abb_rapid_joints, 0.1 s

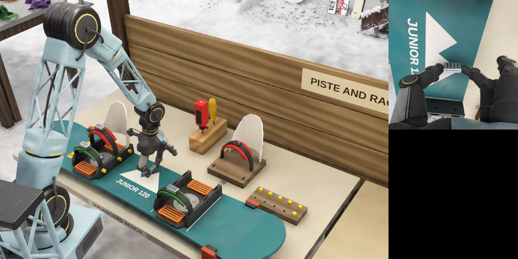R joints 11 27 -3 128 17 26 -20, 556 -93 88, 3 10 -99, 98 -17 2, 38, tips 0 -34 176, 30 104 172, 0 27 178, -30 112 167. Torso joints 544. Base. Camera -652 -810 1239, 75 33 -58, 36 -93 -6
MoveAbsJ [11.3,26.8,-3.1,127.7,17.3,26.1,-19.7], vmax, fine, tool0;
g_MoveTo 37.8;
Set_thumb [0.0,-33.7,175.8];
Set_index [30.3,104.3,171.6];
Set_middle [0.0,27.4,178.1];
Set_ring [-30.3,111.6,167.3];
Set_torso [544.5];
Set_base [0.0,0.0,0.0];

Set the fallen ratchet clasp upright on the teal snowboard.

MoveAbsJ [20.6,28.0,2.1,127.3,28.9,29.1,-34.7], vmax, fine, tool0;
g_MoveTo 23.0;
Set_thumb [0.0,-28.7,174.8];
Set_index [30.3,101.1,173.6];
Set_middle [0.0,20.4,176.3];
Set_ring [-30.3,106.3,170.8];
